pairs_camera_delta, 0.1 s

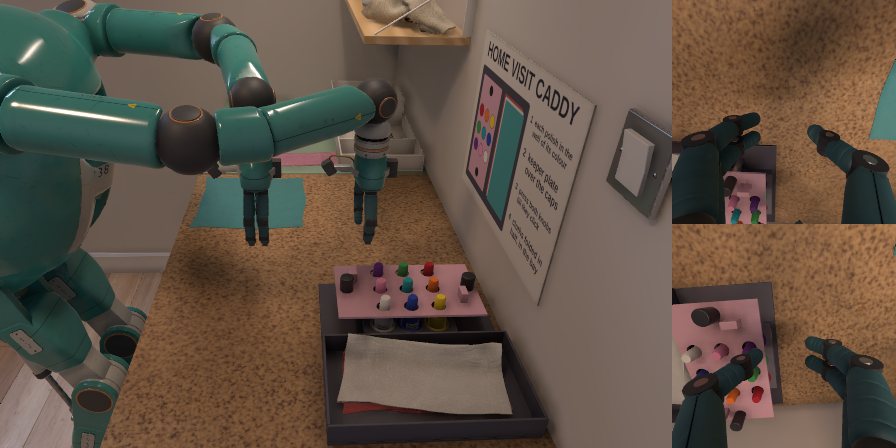R 55 3 972, -3 85 53, -5 -53 85, 46, tips 0 -32 146, 12 31 147, -12 31 146. L -137 6 959, -2 86 51, -5 -51 86, 51, tips 0 35 145, 12 -34 147, -12 -34 147. Base. Camera 1411, 3 -85 -52

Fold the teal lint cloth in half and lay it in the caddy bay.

R: position x=+0 y=+0 z=+0 grip=-1 thumb thumb_x=+0 thumb_y=+0 thumb_z=+0 index index_x=+0 index_y=+0 index_z=+0 middle middle_x=+0 middle_y=+0 middle_z=+1 | L: position x=+0 y=+0 z=+0 grip=+1 thumb thumb_x=+0 thumb_y=+0 thumb_z=+0 index index_x=+0 index_y=+0 index_z=+0 middle middle_x=+0 middle_y=+0 middle_z=+0 | base forward=-15 left=+36 turn_left=+0.1
